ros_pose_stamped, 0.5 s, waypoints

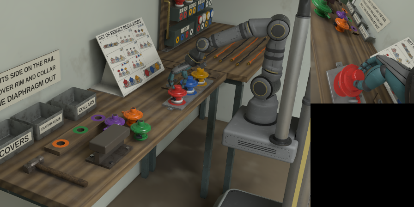R 418 115 87, 0 0 -100, 90 44 0, 26, tips 12 20 104, 20 58 105, 6 58 105. Base. Camera -254 1806 850, 38 -82 -42, -90 -43 4
pose: {position: {x: 0.4181, y: 0.1146, z: 0.0865}, orientation: {x: -0.527, y: -0.850, z: 0.002, w: 0.001}}
gripper: {position: 0.0261}
thumb: {thumb_x: 0.0118, thumb_y: 0.0195, thumb_z: 0.1041}
index: {index_x: 0.0204, index_y: 0.0583, index_z: 0.1052}
middle: {middle_x: 0.0058, middle_y: 0.0581, middle_z: 0.1049}
base: {forward: 0.0000, left: 0.0000, turn_left: 0.000}

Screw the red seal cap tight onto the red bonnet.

pose: {position: {x: 0.4188, y: 0.1151, z: 0.0870}, orientation: {x: -0.876, y: -0.482, z: -0.001, w: -0.002}}
gripper: {position: 0.0112}
thumb: {thumb_x: 0.0152, thumb_y: 0.0412, thumb_z: 0.0978}
index: {index_x: 0.0186, index_y: 0.0466, index_z: 0.1020}
middle: {middle_x: 0.0053, middle_y: 0.0480, middle_z: 0.1011}
base: {forward: -0.0002, left: 0.0000, turn_left: 0.000}
